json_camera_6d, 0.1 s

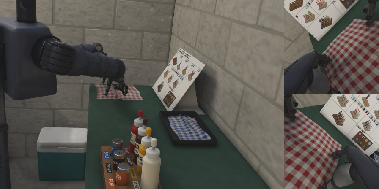R -150 -8 1743, -7 94 33, 96 -2 27, 86, tips 15 -2 126, 23 98 127, 6 101 126, -10 40 64, -22 39 58. L -181 -76 1932, -8 94 33, -100 -7 -2, 95, tips 15 8 124, 21 -101 125, 4 -103 125, -12 -103 122, -28 -99 105. Base. Camera 605, 9 -94 -33
{"right": {"position": [-0.150, -0.008, 1.743], "rotation": [-0.262, -0.334, 0.905, 0.962, -0.019, 0.271], "gripper": 0.086, "thumb": [0.015, -0.002, 0.126], "index": [0.023, 0.098, 0.127], "middle": [0.006, 0.101, 0.126], "ring": [-0.010, 0.040, 0.064], "little": [-0.022, 0.039, 0.058]}, "left": {"position": [-0.181, -0.076, 1.932], "rotation": [-0.001, 0.326, -0.945, -0.997, -0.075, -0.025], "gripper": 0.095, "thumb": [0.015, 0.008, 0.124], "index": [0.021, -0.101, 0.125], "middle": [0.004, -0.103, 0.125], "ring": [-0.012, -0.103, 0.122], "little": [-0.028, -0.099, 0.105]}, "base": [0.000, 0.000, 0.000]}

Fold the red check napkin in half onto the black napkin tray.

{"right": {"position": [-0.145, -0.014, 1.742], "rotation": [-0.263, -0.334, 0.905, 0.962, -0.019, 0.272], "gripper": 0.080, "thumb": [0.015, 0.006, 0.127], "index": [0.023, 0.097, 0.127], "middle": [0.006, 0.097, 0.126], "ring": [-0.010, 0.041, 0.065], "little": [-0.021, 0.039, 0.058]}, "left": {"position": [-0.178, -0.082, 1.930], "rotation": [-0.001, 0.330, -0.944, -0.997, -0.069, -0.023], "gripper": 0.085, "thumb": [0.015, 0.001, 0.125], "index": [0.021, -0.098, 0.126], "middle": [0.004, -0.102, 0.125], "ring": [-0.012, -0.098, 0.122], "little": [-0.028, -0.098, 0.105]}, "base": [0.000, 0.000, 0.001]}
